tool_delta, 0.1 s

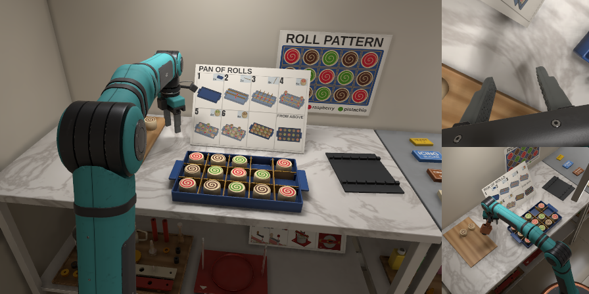R -162 514 984, 0 100 -1, 62 -1 -78, 55. Base. Camera 599, 1 52 85, 100 -2 0

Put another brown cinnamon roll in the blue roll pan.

R494437503501500500500 B500500500
